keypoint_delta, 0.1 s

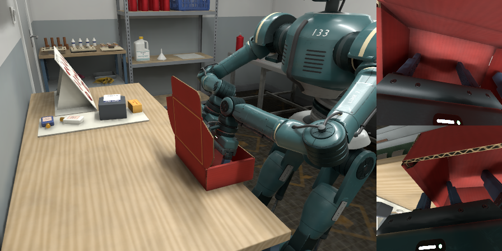R 27 472 949, -46 89 -4, 39 16 -91, 36. L 84 500 808, -25 96 -10, -37 0 93, 88. Base. Camera 517, 0 40 92, 100 -1 0

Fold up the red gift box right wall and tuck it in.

R504514508506500461478488526 L501508499503500498498501506 B500500500
